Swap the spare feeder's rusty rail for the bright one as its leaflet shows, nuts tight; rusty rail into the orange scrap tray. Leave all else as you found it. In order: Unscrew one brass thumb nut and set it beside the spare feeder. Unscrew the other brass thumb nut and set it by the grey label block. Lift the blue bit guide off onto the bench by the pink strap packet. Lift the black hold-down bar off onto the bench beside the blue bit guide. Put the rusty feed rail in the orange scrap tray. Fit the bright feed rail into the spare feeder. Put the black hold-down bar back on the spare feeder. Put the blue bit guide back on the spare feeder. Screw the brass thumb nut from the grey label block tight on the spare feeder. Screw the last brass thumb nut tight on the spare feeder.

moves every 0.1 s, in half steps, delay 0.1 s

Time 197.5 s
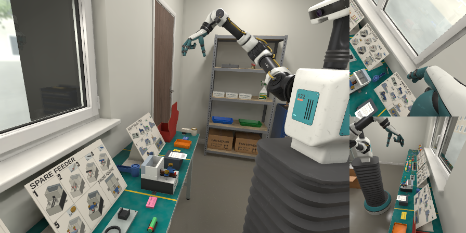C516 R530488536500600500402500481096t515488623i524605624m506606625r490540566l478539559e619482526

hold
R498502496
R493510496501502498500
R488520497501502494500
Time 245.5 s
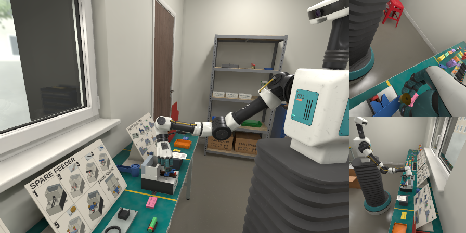C516 R498633472500600500525500403017t514532624i523563625m506564625r490543556l478542551e566578479

R537494562500570500500t502517494i499492497
R546496575499582502500
R548496576499588502500t502520493i499490497m500490496
R545498572499590502500t502522492i499489497m500489496
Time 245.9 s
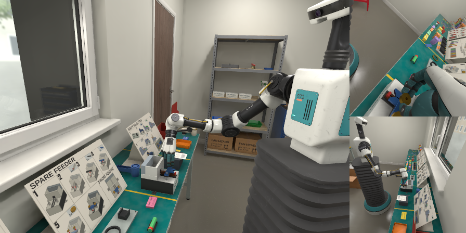C516 R505632484500600501481501402017t515532624i523564625m506564625r490543556l478542551e585579499

R543502568499590502500
R535514554499586502500
R522528537499582502500
R515542525499580502500
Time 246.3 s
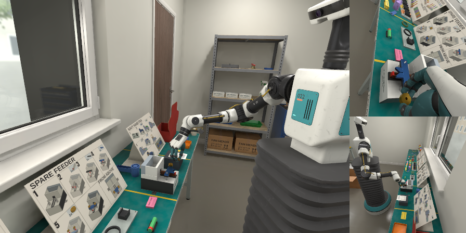C516 R514633499501600500425501434016t514532624i524563625m506564625r490543556l478542551e608566520

R508556514501576503500
R503564507502574501500
R500566500502572501500
R498566499502570501500
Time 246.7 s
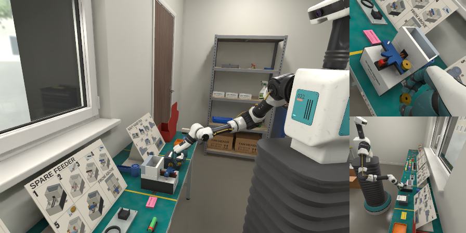C516 R516643502500600499403500477016t514532624i524563625m506564625r490543556l478542551e617577512

R499562497503560499500
R499552497503546499500
R499540497503530499500
R499528497502514501500t503519493i498491497m500491496
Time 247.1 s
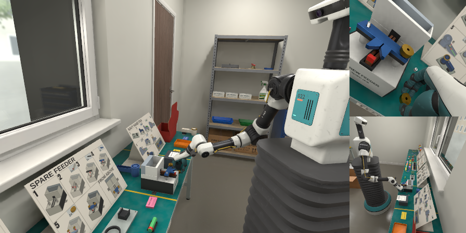C516 R516657503500600499404500527016t514532624i524563625m506564625r490543556l478542551e618591494

R499520497t502516495i498492498m500492497
R501514498t502515495i498493498
R501508498
R499506497
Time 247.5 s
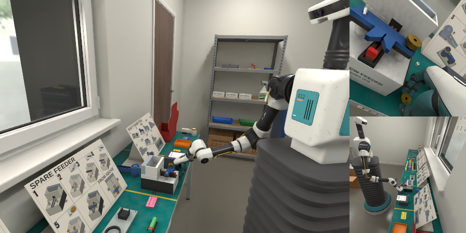C516 R516663503499600500406499533017t515532624i524564625m506564625r490543556l478542551e617594489

hold
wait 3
R500498500
R498498499
hold
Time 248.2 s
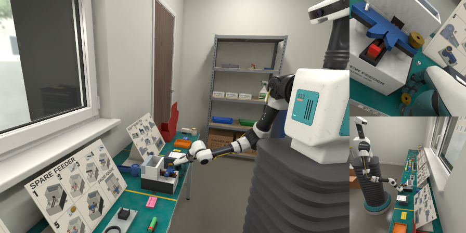C516 R516664502499600500406499533017t515532624i523564625m506564625r490543556l478542551e616594489

hold
Rt501514495m500493497
Rt500507498i499496499m500496499
Rt500499500i500501500m500501500
Rt500498500i500503500m500502500
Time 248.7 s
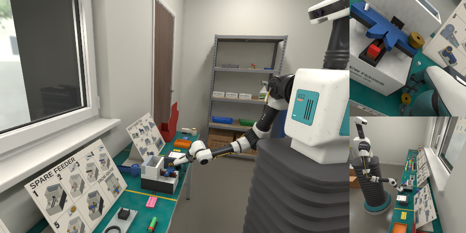C516 R515664502499600500406499533017t515532624i523564625m506564625r490543556l478542551e616594489

R499494497t500496500i500505500m500504500
R499480497t500493500i500507500m500507500r500499502l500499502
R501464498501504498500i500504500m500505500r500499504l500499503
R501442498500526500500r500497505l501497504
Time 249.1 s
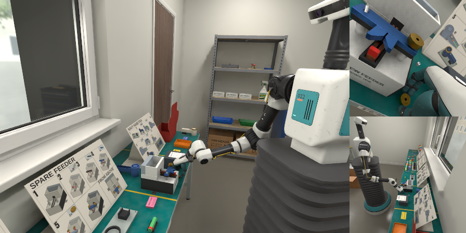C516 R515663502499600500406499533028t515527624i523569625m506569625r490542557l478541551e616594489

R499424497500554500500r500499506l501499505
R498410499500578500500
R498406496500592500500r500501503l500500503
R494412491500598500500r500500502
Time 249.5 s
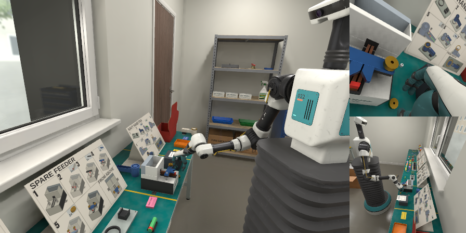C516 R516648503499600500423500563033t515523624i523571625m506571625r490540563l479539557e616594489

R487420487501600498500t500499500l500500502
R473442472499600497500r500500501
R459460456499600497500
R451480447501594498500
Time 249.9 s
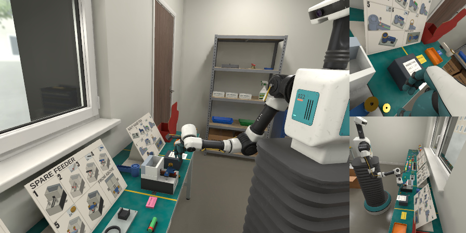C516 R514633501499600500475500597034t515523624i523571625m506571625r490540565l479539559e597597474

R449494446501586498500
R463514461501572498500
R484526481500560500500
R498526492500548500500
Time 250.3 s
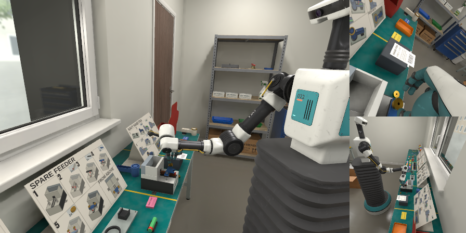C516 R503632490500600500546500589034t514522624i523571625m506571625r490541566l479539560e571588459

R502516497500536500500
R503506499500524500500
R503502499500516500500
R501500498499512502500
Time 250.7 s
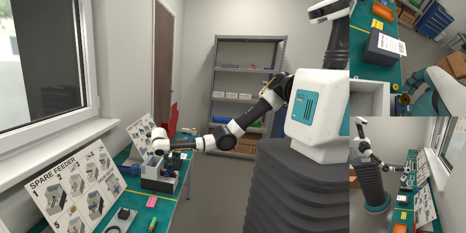C516 R502637490500600500569499572034t514522624i523571625m506571625r490541566l479539560e564582457

R501498498499508502500
R503496499500504500500
R503496499
hold
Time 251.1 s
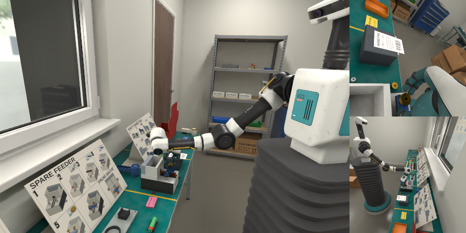C516 R502637489500600500574500568034t514522624i523571625m506571625r490541566l479539560e562580457

hold
Rt501511500i500489500m500488500
Ri500488500
Rt500511500i500492500m500493500
Rt500499500i500499499m500498499
